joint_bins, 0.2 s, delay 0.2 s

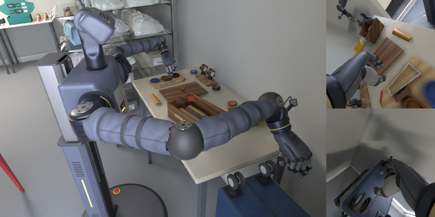R joints 98 30 -99 67 -119 88 -89, 700 -280 147, 0 0 -100, 60 -80 0, 30, tips 15 16 124, 15 78 126, 6 44 74, -10 40 66, -22 39 60. L joints 115 110 -110 80 122 -92 -106, 300 608 88, 21 2 -98, -25 97 -4, 22, tips 15 -28 124, 24 -65 125, 6 -66 125, -10 -40 66, -21 -39 60. Torso joints 632. Base. Camera 352 -819 727, -7 84 -53, 100 4 -6

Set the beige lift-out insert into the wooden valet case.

128 128 128 129 128 128 128 81 128 128 128 128 128 128 128 128 128 128 128 128 128 128 128 127 128 130 116 126 131 127 59 128 128 128 128 128 128 128 128 128 128 128 128 128 128 128 128 128 128 128
